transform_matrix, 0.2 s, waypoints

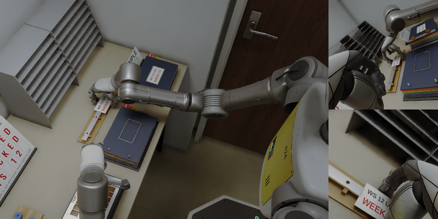R 747 -214 25, 0 0 -100, 100 -1 0, 53, tips 13 18 134, 25 87 135, 7 87 135, -11 43 70. L 618 90 161, 13 -23 -96, -49 83 -27, 0, tips 25 -68 94, 24 -58 110, 6 -43 69, -11 -41 63. Base. Camera 346 483 1128, 12 -56 -82, -95 -31 8
right matrix: 0.005 1.000 0.000 0.747 1.000 -0.005 0.001 -0.214 0.001 0.000 -1.000 0.025; gripper: 0.053; thumb: 0.013 0.018 0.134; index: 0.025 0.087 0.135; middle: 0.007 0.087 0.135; ring: -0.011 0.043 0.070
left matrix: -0.864 -0.486 0.132 0.618 -0.504 0.832 -0.233 0.090 0.003 -0.268 -0.963 0.161; gripper: 0.000; thumb: 0.025 -0.068 0.094; index: 0.024 -0.058 0.110; middle: 0.006 -0.043 0.069; ring: -0.011 -0.041 0.063
base: 0.000 0.000 0.000

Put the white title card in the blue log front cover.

right matrix: 0.005 1.000 0.001 0.747 1.000 -0.005 0.001 -0.214 0.001 0.001 -1.000 0.025; gripper: 0.061; thumb: 0.012 0.013 0.134; index: 0.025 0.089 0.135; middle: 0.007 0.089 0.135; ring: -0.011 0.043 0.071
left matrix: -0.864 -0.487 0.132 0.618 -0.504 0.832 -0.233 0.090 0.004 -0.268 -0.963 0.161; thumb: 0.024 -0.066 0.101; index: 0.023 -0.050 0.075
